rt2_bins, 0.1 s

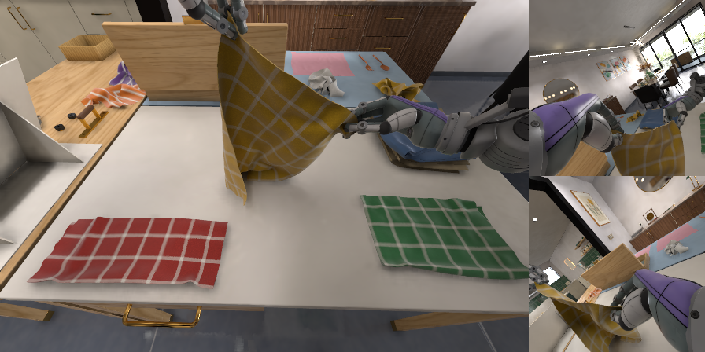R 489 -157 1025, -6 96 -27, 100 6 0, 0, tips 16 43 122, 22 57 124, 4 56 124, -13 53 122. L 508 41 1169, 26 -44 -86, -60 62 -50, 0, tips 14 -44 123, 21 -55 125, 4 -55 124, -13 -50 122. Base. Head 0 50. Camera 180 0 1251, 64 0 -77, 0 -100 0

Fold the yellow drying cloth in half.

0 130 122 136 122 126 128 255 128 128 128 128 128 128 128 128 128 128 128 128 128 128 128 127 130 136 255 128 128 128 128 128 128 128 128 128 128 128 128 128 128 128 128 128
